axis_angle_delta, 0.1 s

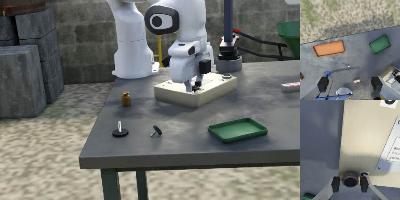R 398 -66 64, 0 0 -100, -93 36 0, 38. L 623 293 300, 0 0 -100, 0 -100 0, 80. Camera 1753 177 504, -91 -26 -33, -25 97 -8

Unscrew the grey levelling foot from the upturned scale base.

right position: 0.0 0.0 -0.1; rotation: 0.00 0.00 -1.00 25.0; gripper: 4.4
left position: 0.0 0.0 0.0
